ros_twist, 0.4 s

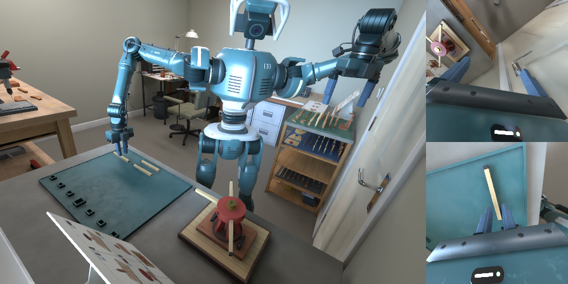R 78 -553 46, 1 1 -100, -75 66 0, 21. L 399 219 448, 0 0 -100, 0 100 0, 110. Base. Camera 943 -261 575, -88 15 -46, 11 99 10

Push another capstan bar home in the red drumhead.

right_twist: {linear: {x: 0.004, y: -0.004, z: -0.018}, angular: {x: 0.00, y: 0.00, z: 0.00}}
right_gripper: {position: 0.022}
left_twist: {linear: {x: 0.000, y: 0.000, z: 0.000}, angular: {x: 0.00, y: 0.00, z: 0.00}}
left_gripper: {position: 0.110}
cmd_vel: {linear: {x: 0.000, y: 0.000}, angular: {z: 0.000}}
